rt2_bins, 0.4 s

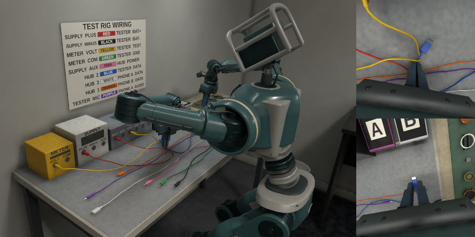R 431 -281 92, 18 1 -98, 0 -100 -1, 11. L 390 108 20, 17 -6 -98, -32 -95 0, 2. Base. Camera -304 1012 611, 53 -76 -38, -81 -59 4

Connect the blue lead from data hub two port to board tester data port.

0 128 128 128 128 128 128 255 125 140 131 118 97 164 254 128 128 128
